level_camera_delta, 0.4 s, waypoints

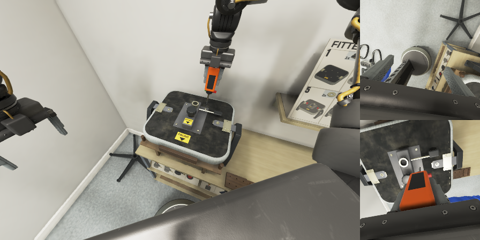R 133 280 452, 0 100 0, 94 0 -33, 42. L -387 299 158, -9 99 -14, 34 16 93, 110. Base. Head -15 50. Camera 752, 0 77 64, 100 0 0

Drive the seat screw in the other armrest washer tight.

R564536456499503500490 L500500500500500500500 B500500500
